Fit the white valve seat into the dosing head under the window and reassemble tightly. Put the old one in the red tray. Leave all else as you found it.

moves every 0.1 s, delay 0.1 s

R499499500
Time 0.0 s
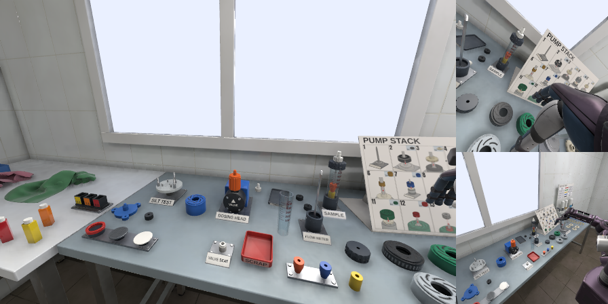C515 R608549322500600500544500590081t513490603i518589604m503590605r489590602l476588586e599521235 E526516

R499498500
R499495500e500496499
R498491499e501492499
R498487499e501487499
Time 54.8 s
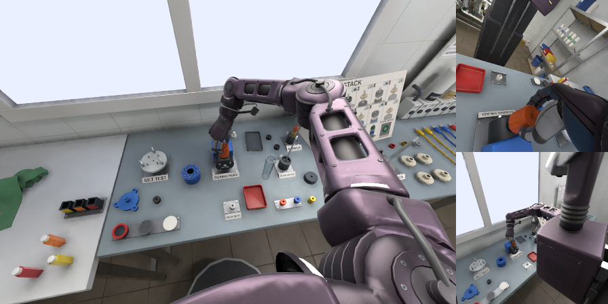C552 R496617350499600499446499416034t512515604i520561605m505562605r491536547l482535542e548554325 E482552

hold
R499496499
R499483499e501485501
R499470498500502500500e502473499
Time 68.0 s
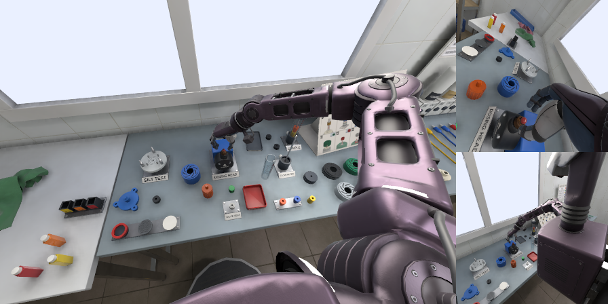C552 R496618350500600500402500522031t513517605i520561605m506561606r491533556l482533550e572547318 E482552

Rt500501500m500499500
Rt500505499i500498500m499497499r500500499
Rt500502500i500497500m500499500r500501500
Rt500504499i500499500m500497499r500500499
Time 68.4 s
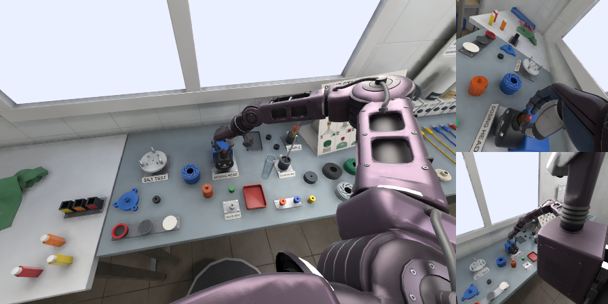C552 R496621350501600500402500522022t513522604i520557605m505556605r491533556l482533550e571548318 E482552

Rt499503500i500496500m500495500r500500501
Rt499503500i500496500r500500501
Rt500503500i500496500m500496500r500500501
Rt500503500i500496500m500495500r500500499
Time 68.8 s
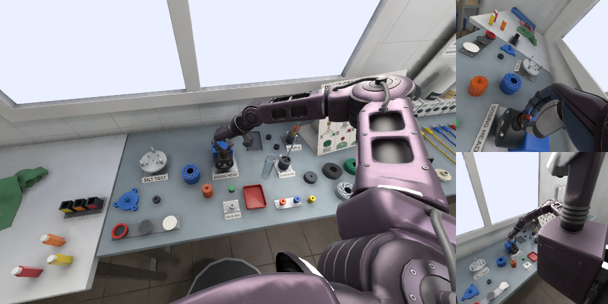C552 R496621350501600500402500522013t512527604i520553605m505550605r492534556l482533550e571548318 E482552

Rt500503500i500496500m500495500r500500499
Rt500499500i500495500m500499500
Ri500495500m500501499
Ri500495500
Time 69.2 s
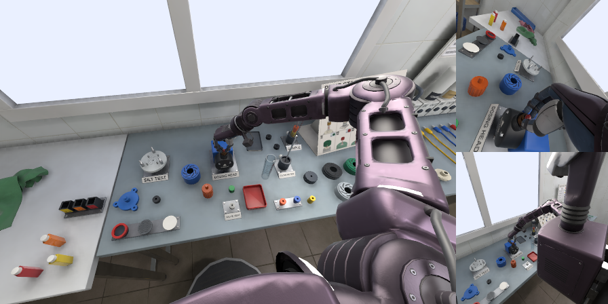C552 R496621350500600500402500522008t513527604i520548605m505548606r492534555l482533550e571548318 E482552

Ri500495500
Rt500504499i499499499m500498499
Rt500505499m500497500r500500498l500500498
Ri499500499
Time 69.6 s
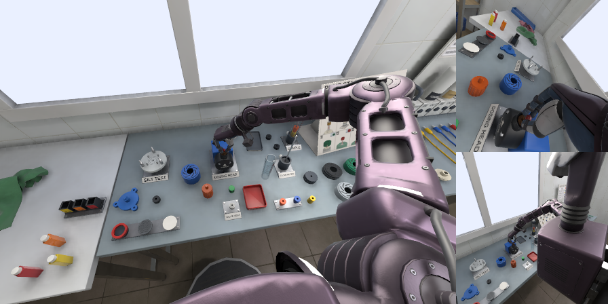C552 R496621350501600500402500522007t512527604i520544606m505549605r492534555l482533550e571548318 E482552

R500499499r500500497l501500498
R500497499m500497499l501501498
R499496499r500501498
R499496499
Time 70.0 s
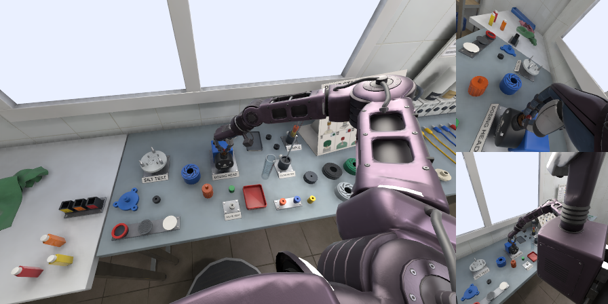C552 R496620350501600500402500522006t513528604i519545605m506548606r492534552l482533547e571548318 E482552

R499497499
hold
hold
hold
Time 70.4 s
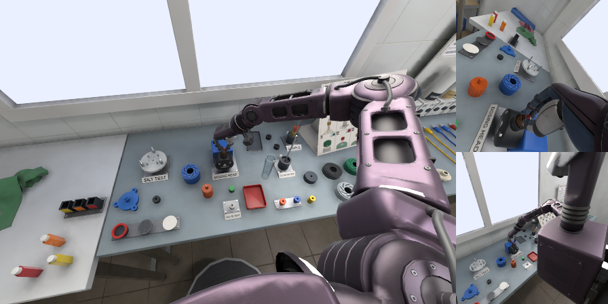C552 R496619350501600500402500521006t513528604i519545605m506548606r492534551l482534546e571547318 E482552

R500491493
R501483486
R504486473
R506495460m499496498
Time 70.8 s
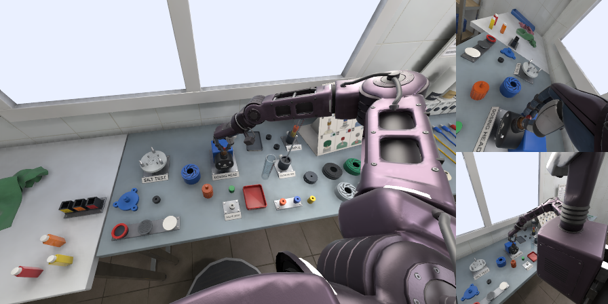C552 R497615347500600500402500522006t513528604i519545605m506548606r492534551l482534546e573545317 E482552

R508500451e523503486
R509502447t500504499r500500499l500500499e525508484
R509504447t500505499
R508507450r500501499
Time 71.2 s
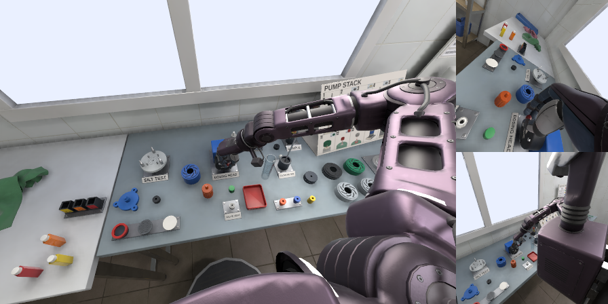C552 R500616327500600501402500522006t513528604i519545605m505548605r492534551l482534546e582545312 E482552

R506513457m500496498r500501499
R505520463
R503528473
R502534481t499504499
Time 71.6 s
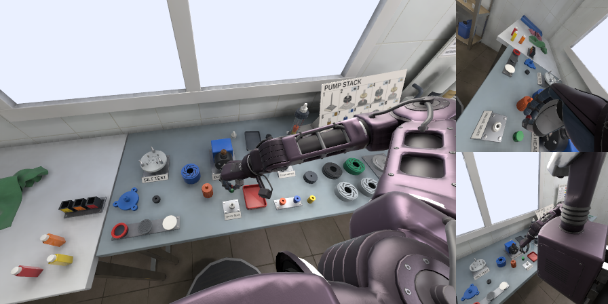C552 R503621311500600500402500522005t513528604i519545605m505547605r492535550l482534545e587552308 E482552

R501536489t499503499m500497499
R500532494
R500520498
Rr500500501
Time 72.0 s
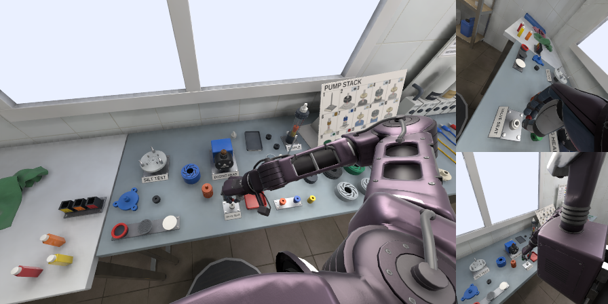C552 R504635307501600500402501521006t512528604i519545605m505548605r492535550l482534545e586561307 E482552

hold
hold
R498508500
R498515500
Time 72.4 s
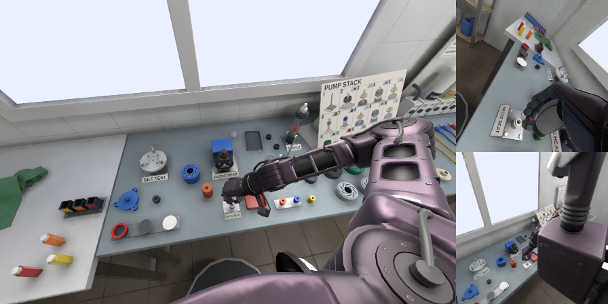C552 R504636307500600500402500522006t512528604i519545605m505548605r492535551l482534545e586563307 E482552

R498519500
R498517500500500501500
R499510499
R499503499
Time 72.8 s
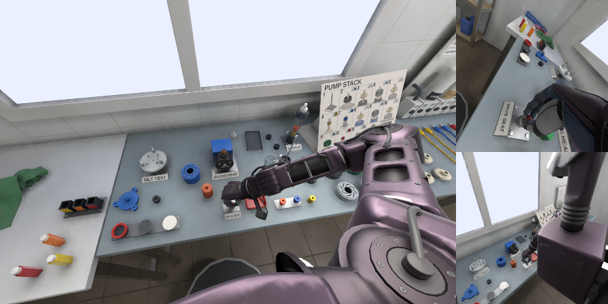C552 R503643307500600500402500521006t512528604i519545605m505548605r492535551l482534545e585567307 E482552

hold
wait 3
R499500500
Re498497502
R499500500
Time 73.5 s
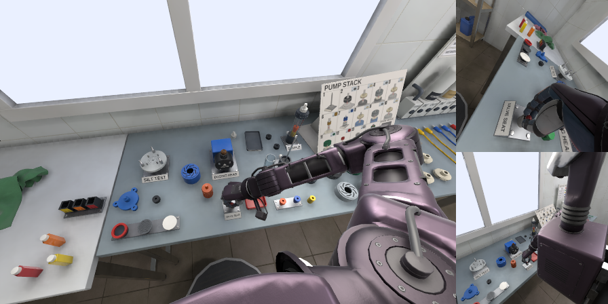C552 R503643307500600500402500522006t512528604i519545605m505548605r492535551l482534545e585568307 E482552

hold
hold
Rt499503499m500498499
Rt500501500i500499500m500499500
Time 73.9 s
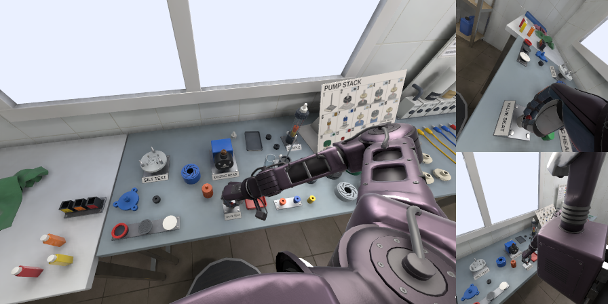C552 R503644307500600500402500522006t512528604i519545605m505548605r492535551l482534545e584567308 E482552

Rt500499500i500501500m500501500
Rt500497500i500504500m500503500
Rt500495500i500506500m500505500
Rt500488500i500515500m500513500r500500502l500500501
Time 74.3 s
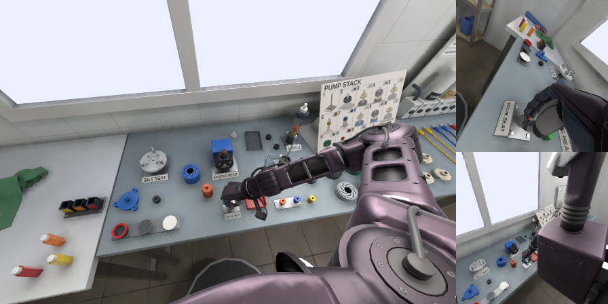C552 R503644307500600500402500522010t512526604i519547605m505550605r492535551l482534545e584567308 E482552

Rt500492500m500511500
Ri500509500l500500501
Rr500500502l500500501
Rl500500501
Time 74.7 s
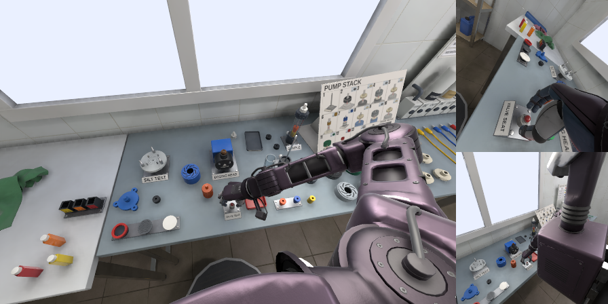C552 R503644307500600500402500522032t512517604i519561605m505561605r492535554l482534547e584567308 E482552

Rl500500501
Ri500501500r500499501l500500501
Rl500500501
Rl500500501
R499497500l501499502
R500486500r500500501
R500472500l500500501
R499459501
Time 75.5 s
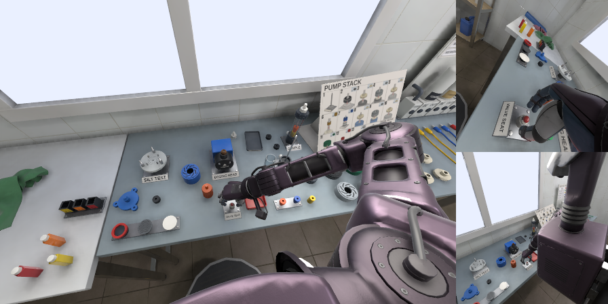C552 R503642307499600500402499522032t512517604i519562605m505562605r492534555l482533550e585566308 E482552

R498452504
R497454511
R495460520
R493470532
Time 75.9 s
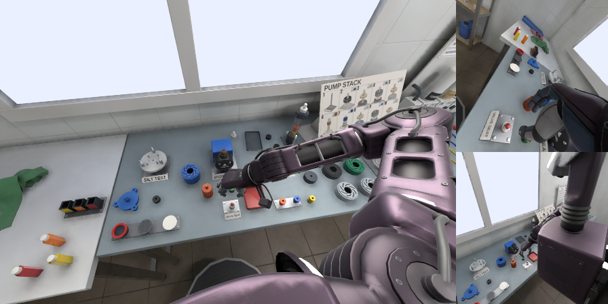C552 R503624310499600500402499522032t512517604i519562605m505562605r492534556l482533550e588555307 E482552

R492480542e488474509
R490489550
R489495555
R489499556
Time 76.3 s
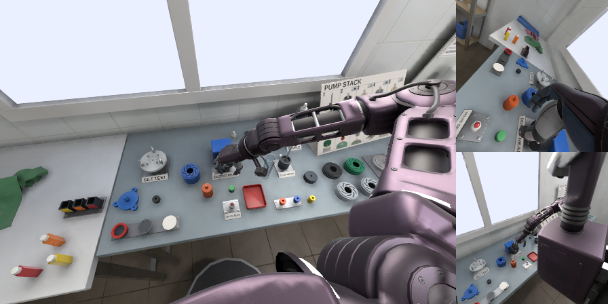C552 R500614328500600500402500521032t512517604i519562605m505562605r492534556l482533550e581543313 E482552

R490501553
R492506541
R494510528
R497508514
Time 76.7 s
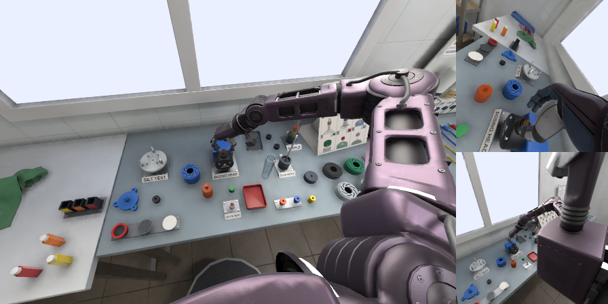C552 R496615347500600500402500522032t512517604i519562605m505562605r492534556l482533550e574545317 E482552

hold
hold
hold
hold
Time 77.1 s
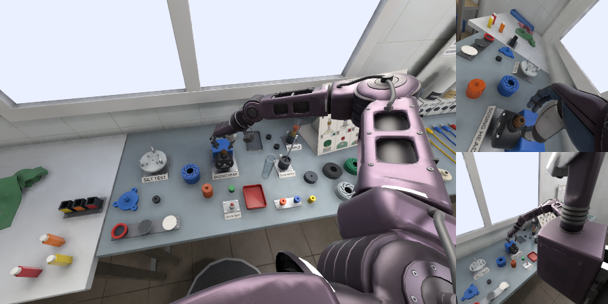C552 R496617351500600500402500522032t512517604i519562605m505562605r492534556l482533550e572547318 E482552

hold
R499500498
hold
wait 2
R500505498
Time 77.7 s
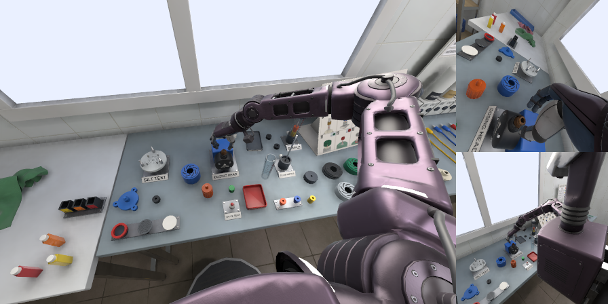C552 R496617350500600500402500522032t512517604i519562605m505562605r492534556l482533550e572547318 E482552

R500511498
R500515498500500499500
R499513499
hold
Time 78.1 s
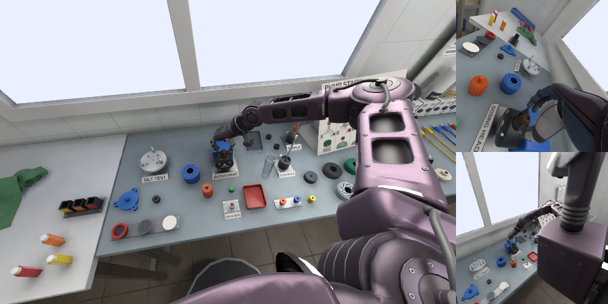C552 R496622350500600500402500522032t512517604i519562605m505562605r492534556l482533550e571549318 E482552

R499502498
hold
hold
hold
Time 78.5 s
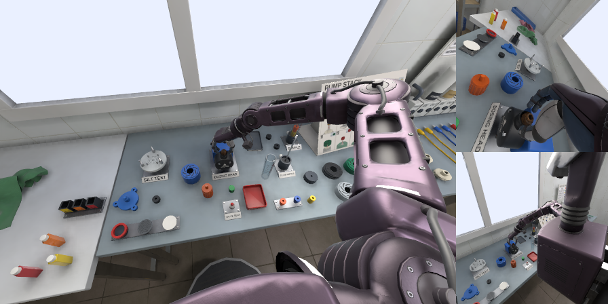C552 R496623350500600500402500522032t512517604i519562605m505562605r492534556l482533550e571550319 E482552

Rt501505500i500496500m500495500
hold
Rt500505500i500496500m500495500
Rt500504500i500496500m500495500
Rt500504500m500495500
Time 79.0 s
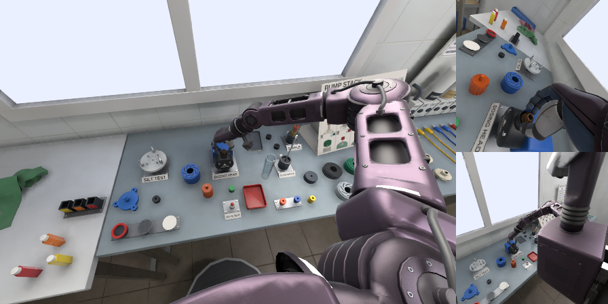C552 R496623350500600500402500522022t513522604i519557605m505556605r492534556l482533550e571550318 E482552

Rt500504500i500496500m500495500
Rt500504500i500496500m500495500
Rt500499500m500500499
Ri500496500
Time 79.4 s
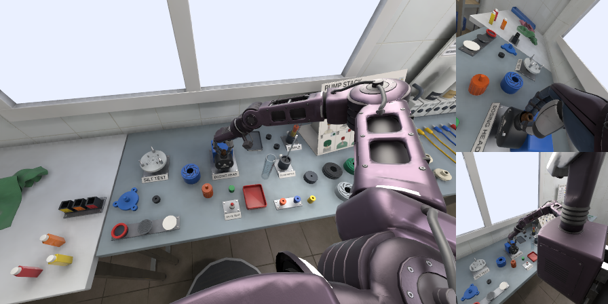C552 R496623350500600500402500522016t513524605i520552605m505552606r492534556l482533550e571550318 E482552

Ri500496500
Ri500496500
Rt500505499i500499500m500499500r500500499
Rt500509498i500498499m500497499r500500497l500500498
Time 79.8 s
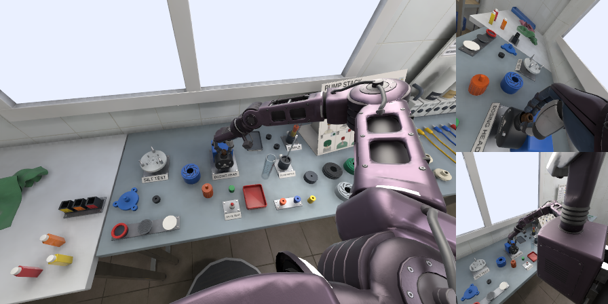C552 R496623350500600500402500522016t513523605i520550606m505553605r492534556l482533550e571550319 E482552

Rt500507499i500499499
R500493499t501506499i499497499e501494500
R500482498500501500500t501507499i499496499m500496499r500500498l501500498e503487498
R505477492500503500500t501507498r500500498
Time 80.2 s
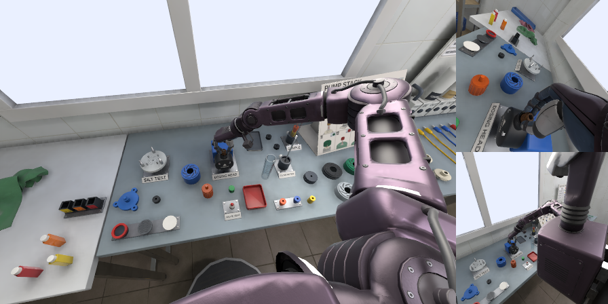C552 R496621350500600500402500522014t513525605i520550605m505553605r492534553l482533548e571548318 E482552

R513481482500506500500t501509498i499495499m500495499r500500498l501501498
R524487470500509500500i499495498m500495498r500500498l500500498e534493479
R533494459500513500500t501510497m500494498r500500498l500500498e545505469
R539499453500514500500t501512497i499494498r500500498l500500498e549511461
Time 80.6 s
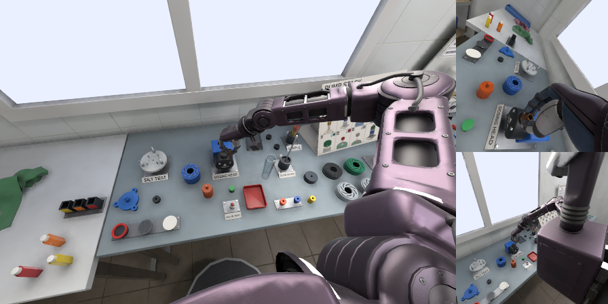C552 R503615342500600500405500531013t513525605i520550605m505552605r492534550l482534545e579544314 E482552

R538501452500514500500t501512496r500501498
R534507457499514499500m499494497l500501499
R529516463499513499500r499501499l500501499
R522526471499511500500
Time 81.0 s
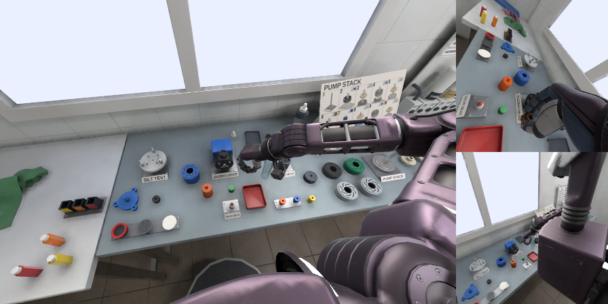C552 R520617322500600500414500552013t513525604i520549605m505552605r492535548l482535543e600550294 E482552

R515535480500511500500
R509540488500510499500t500508498i499496498m501496498r500501499
R504540495500507499500
R500531498500504500500
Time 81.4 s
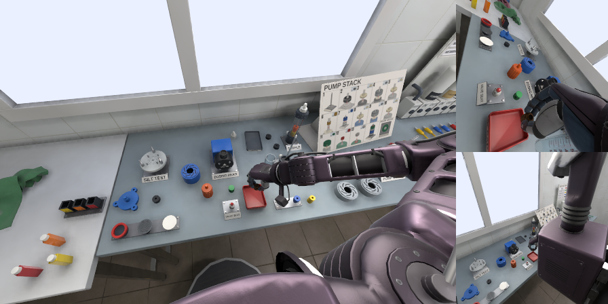C552 R524631316500600500422500562013t513525604i520549605m505552605r491536547l482535543e601555291 E482552

R499515500t500509498
Ri500497499
hold
Rm499495499
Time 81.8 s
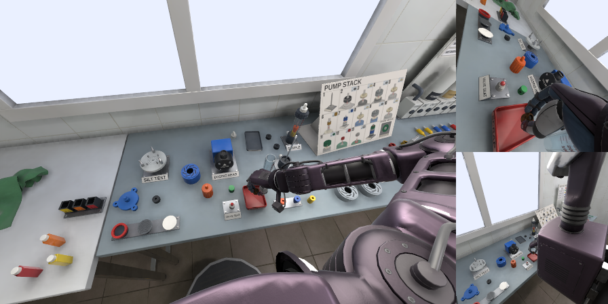C552 R524637316500600500423500564013t513525605i520550605m506552605r492536547l482535543e600558293 E482552

hold
hold
hold
R499500501
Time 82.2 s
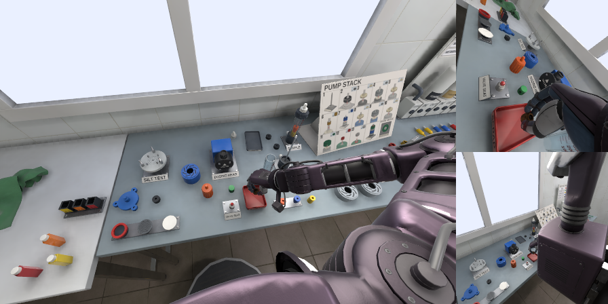C552 R524636316500600500423500564013t513525605i520550605m505552605r492536547l482535543e600558293 E482552

hold
hold
hold
R498511499
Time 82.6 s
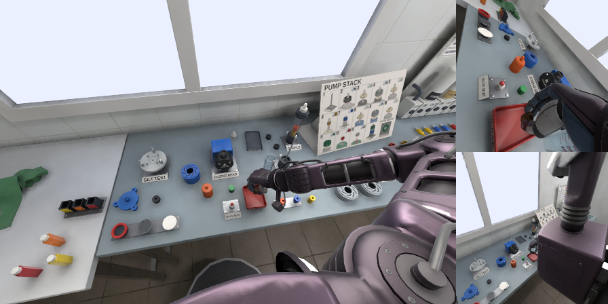C552 R524637317500600500423500564013t513525605i520550605m505552605r492536547l482535543e600558293 E482552

R498523499
R498526499e490511510
R499522499
R499513499
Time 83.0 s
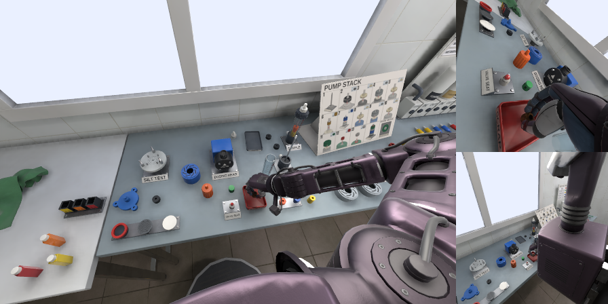C552 R524645317500600500423500564013t513525605i520550605m505552605r492536547l482535543e597562296 E482552

hold
hold
hold
Rt500504499i499498500m500497499
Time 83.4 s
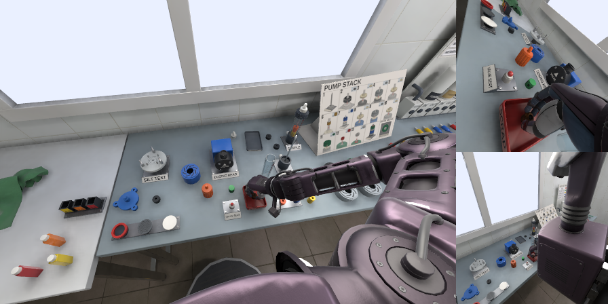C552 R524647316500600500423500564013t513525605i520550605m505552605r492536547l482535543e596563297 E482552

Rt500499500i500499500m500499500
Rt500498500i500502500m500502500
Rt500496500i500504500m500504500
Rt500494500i500509500m500507500r500500501l500500501
Rt500495500r500499504l500499503
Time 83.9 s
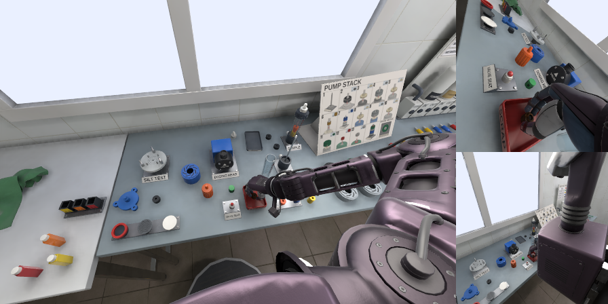C552 R524647316500600500423500564018t512523605i520552605m505554605r492536547l482535543e596563297 E482552

Rt500498500r500499503
Rr500499505l500499504
Rr500499504
Rr500499504l500500502
